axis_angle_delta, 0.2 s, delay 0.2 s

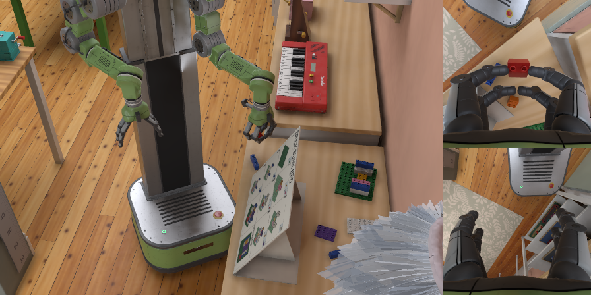R 158 -166 842, 0 0 -100, 0 100 0, 126, tips 18 -74 147, 18 74 147, -18 74 147, -18 -74 147. L 282 254 791, 1 0 -100, -40 92 0, 27, tips 18 23 131, 18 -20 131, -18 -9 127, -18 9 127. Base. Camera 1611 -382 2109, -69 25 -68, 36 93 -2

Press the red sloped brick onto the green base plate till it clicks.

right position: 0.0 0.0 0.0; rotation: -0.27 0.96 -0.01 0.1; thumb: 0.0 0.0 0.0; ring: 0.0 0.0 0.0
left position: 1.7 -1.8 3.1; rotation: 0.02 0.01 -1.00 21.8; gripper: 1.2; thumb: 0.0 -0.3 -0.2; index: 0.0 0.4 -0.2; middle: 0.0 -0.5 0.2; ring: 0.0 0.5 0.2
